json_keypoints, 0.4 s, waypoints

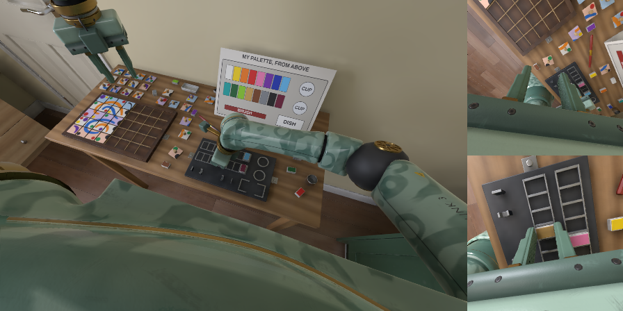R 361 162 36, 1 33 -94, 100 0 1, 29. L 392 411 297, -1 0 -100, 65 -76 0, 44. Base. Camera 117 21 583, 44 15 -88, 31 -95 0
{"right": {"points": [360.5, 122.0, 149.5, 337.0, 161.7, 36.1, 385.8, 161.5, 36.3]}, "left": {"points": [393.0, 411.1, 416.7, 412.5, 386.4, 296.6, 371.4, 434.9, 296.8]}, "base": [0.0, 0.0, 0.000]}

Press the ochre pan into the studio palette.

{"right": {"points": [360.6, 121.5, 141.2, 351.5, 161.3, 27.9, 371.5, 161.2, 28.0]}, "left": {"points": [392.9, 410.9, 416.8, 412.4, 386.2, 296.7, 371.4, 434.7, 296.9]}}
